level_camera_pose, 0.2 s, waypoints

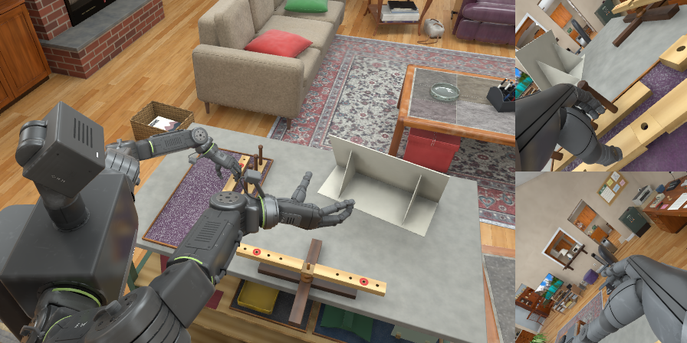R 132 563 554, 67 1 74, 74 15 -66, 81, tips 13 -10 103, 18 89 104, 3 90 105, -11 90 102, -24 88 86. L -120 1087 1137, 15 99 -2, -94 15 32, 51, tips 13 -7 105, 17 -71 106, 4 -71 105, -10 -71 102, -23 -73 92. Base. Camera 1165, -1 68 73, 100 1 0
R533641388567501574574515434081t500500500i500500500m500500500r500500500l500500500 L470772534515599498406515532051t500500500i500500500m500500500r500500500l500500500 B500500500

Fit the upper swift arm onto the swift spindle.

R533641389567501574574515434081 L470778534511599496406512531052t500501500i500499500m500499500r500499500l500501500
